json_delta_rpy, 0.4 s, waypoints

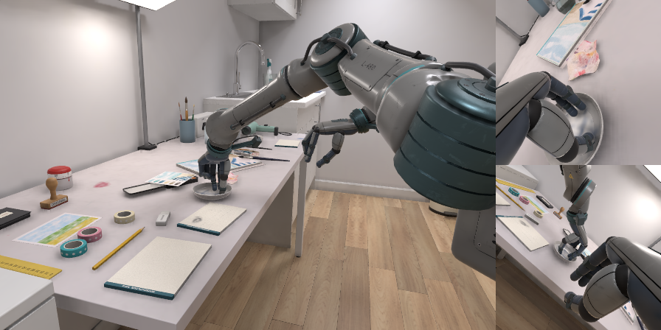R 599 43 117, 17 32 -93, 44 82 37, 17, tips 15 32 122, 21 64 123, 4 64 123, -12 65 120, -28 66 108. L 723 265 19, -2 0 -100, -100 2 2, 34, tips 15 -23 122, 24 -72 123, 6 -72 123, -8 -31 78, -18 -33 70. Camera -155 503 340, 91 -33 -27, -34 -94 1

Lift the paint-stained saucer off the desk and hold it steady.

{"right": {"position": {"x": -0.7, "y": 0.5, "z": 0.5}, "grip": 0.19, "thumb": {"thumb_x": 0.1, "thumb_y": -0.3, "thumb_z": 0.1}, "index": {"index_x": 0.0, "index_y": 0.3, "index_z": -0.3}, "middle": {"middle_x": 0.0, "middle_y": 0.2, "middle_z": 0.1}, "ring": {"ring_x": 0.0, "ring_y": -0.1, "ring_z": 0.0}, "little": {"little_x": 0.2, "little_y": 0.5, "little_z": 0.1}}, "left": {"position": {"x": -24.6, "y": -44.7, "z": -1.1}, "rotation": {"roll": -0.2, "pitch": -0.1, "yaw": -7.7}, "grip": 0.38, "thumb": {"thumb_x": 0.3, "thumb_y": 0.9, "thumb_z": 0.2}, "index": {"index_x": 0.5, "index_y": -1.0, "index_z": -0.9}, "middle": {"middle_x": 0.0, "middle_y": -0.1, "middle_z": 0.1}, "ring": {"ring_x": 0.1, "ring_y": -0.3, "ring_z": -0.8}, "little": {"little_x": 1.0, "little_y": 0.7, "little_z": 0.2}}}
